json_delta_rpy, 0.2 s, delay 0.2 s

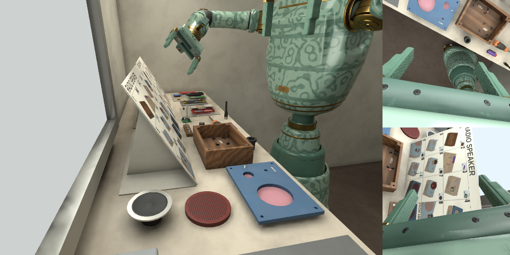R 617 -28 1088, 62 60 -50, 65 -3 76, 110. L 489 300 1159, 0 0 -100, 0 -100 0, 110. Base. Camera 904 703 1145, -38 -85 -37, -91 41 -3

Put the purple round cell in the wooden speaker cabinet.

{"right": {"position": {"x": -10.6, "y": -45.2, "z": -37.3}, "rotation": {"roll": -2.4, "pitch": 14.0, "yaw": -16.1}}}
